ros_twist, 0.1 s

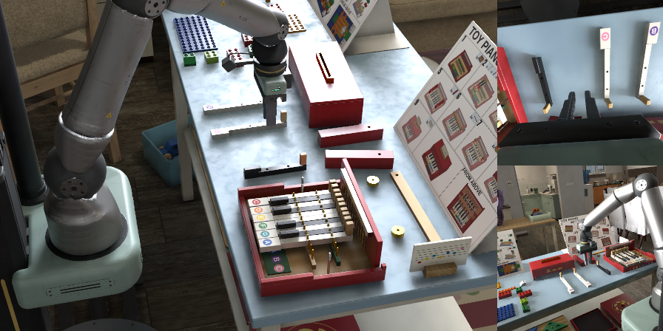R 461 171 82, 0 0 -100, 1 100 0, 18. Base. Camera 122 -1170 1059, 17 76 -63, 98 -22 -1

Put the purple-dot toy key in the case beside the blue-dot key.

twist: {linear: {x: -0.011, y: 0.232, z: -0.009}, angular: {x: -0.04, y: 0.01, z: 0.09}}
gripper: {position: 0.018}
cmd_vel: {linear: {x: 0.000, y: 0.000}, angular: {z: 0.00}}
